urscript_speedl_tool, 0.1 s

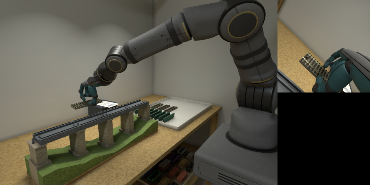R -188 174 584, -21 97 11, -74 -23 63, 15, tips 14 19 91, 14 58 92, 6 37 53. Base. Camera 1181, 0 23 97, 100 1 0

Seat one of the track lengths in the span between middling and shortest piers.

speedl(in_tool([0.208, -0.117, 0.002, -0.10, 0.07, 0.03]), a=5)
rq_move(254)
set_thumb([0.000, 0.000, 0.000])
set_index([0.000, 0.000, 0.000])
set_middle([0.000, 0.000, 0.000])
set_base([0.000, 0.000, 0.00])
